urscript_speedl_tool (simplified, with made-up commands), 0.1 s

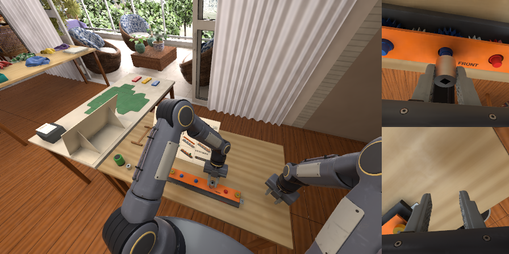R 373 696 238, 0 100 0, 57 0 -82, 37. L 109 729 315, -12 91 -39, 96 0 -29, 27. Base. Camera 1596, 0 71 71, 100 0 0

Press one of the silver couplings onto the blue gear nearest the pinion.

right: speedl(in_tool([0.000, 0.000, 0.000, 0.00, 0.00, 0.00]), a=5)
right: rq_move(170)
left: speedl(in_tool([0.004, 0.000, 0.009, 0.00, 0.00, 0.00]), a=5)
left: rq_move(255)
set_base([0.000, 0.000, 0.00])
